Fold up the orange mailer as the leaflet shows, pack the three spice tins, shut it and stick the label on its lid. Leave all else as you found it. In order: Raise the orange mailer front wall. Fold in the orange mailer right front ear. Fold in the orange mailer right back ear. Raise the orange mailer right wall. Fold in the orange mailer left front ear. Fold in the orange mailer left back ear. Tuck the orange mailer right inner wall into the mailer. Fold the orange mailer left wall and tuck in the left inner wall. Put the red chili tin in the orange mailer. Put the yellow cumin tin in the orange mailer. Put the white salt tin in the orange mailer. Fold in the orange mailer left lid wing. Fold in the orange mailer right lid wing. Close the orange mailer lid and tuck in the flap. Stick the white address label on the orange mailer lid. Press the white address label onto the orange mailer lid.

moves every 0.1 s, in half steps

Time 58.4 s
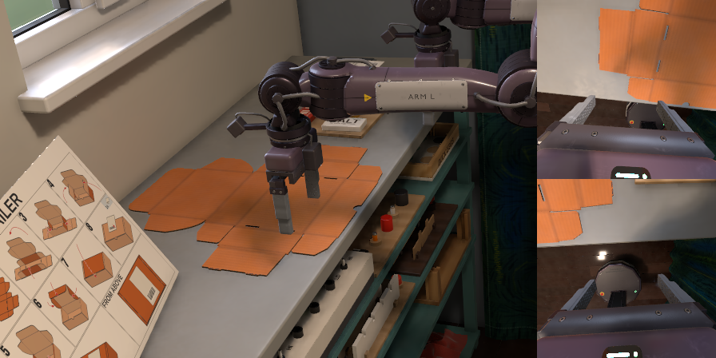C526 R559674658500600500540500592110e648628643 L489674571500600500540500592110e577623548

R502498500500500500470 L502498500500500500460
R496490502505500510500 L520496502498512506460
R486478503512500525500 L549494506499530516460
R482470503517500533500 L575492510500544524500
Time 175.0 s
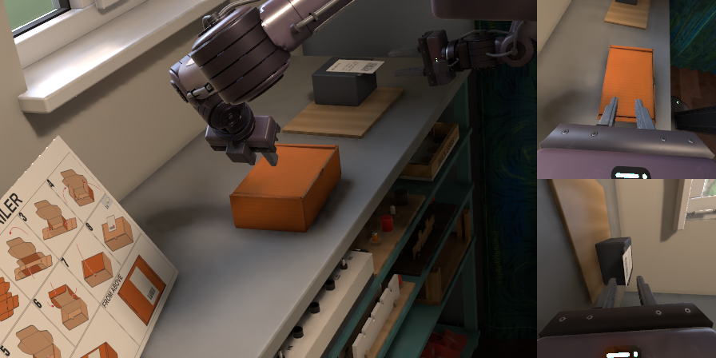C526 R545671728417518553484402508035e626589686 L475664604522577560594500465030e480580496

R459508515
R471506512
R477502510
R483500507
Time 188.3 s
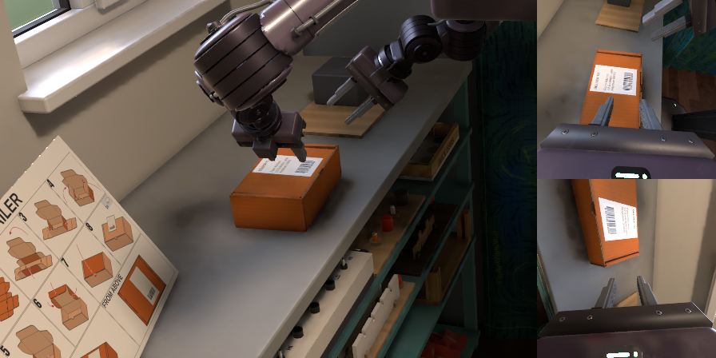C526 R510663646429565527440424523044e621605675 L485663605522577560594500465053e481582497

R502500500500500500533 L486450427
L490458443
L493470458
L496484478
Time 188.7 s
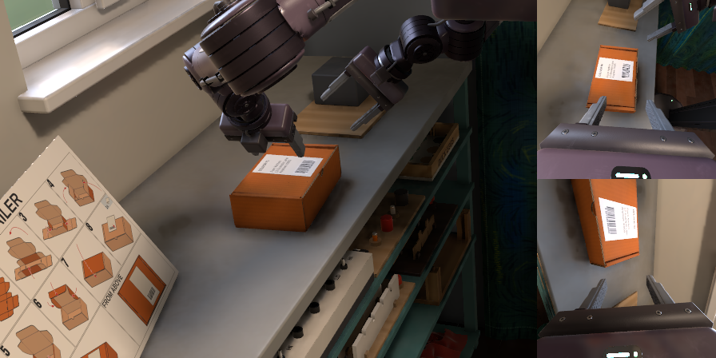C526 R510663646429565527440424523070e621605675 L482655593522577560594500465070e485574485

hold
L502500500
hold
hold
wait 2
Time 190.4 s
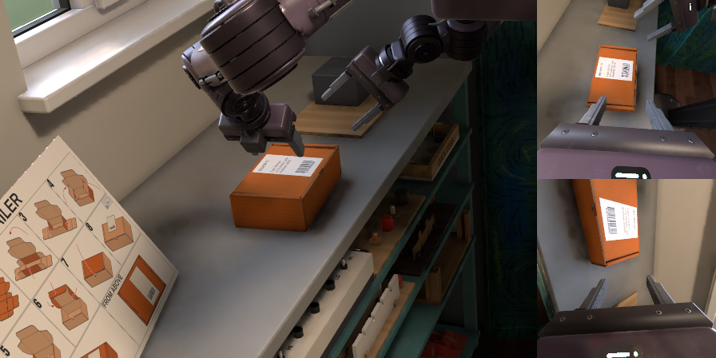C526 R511663646429565527440424523070e621605675 L482655593522577560594500465070e485573484

hold
R502500500
done
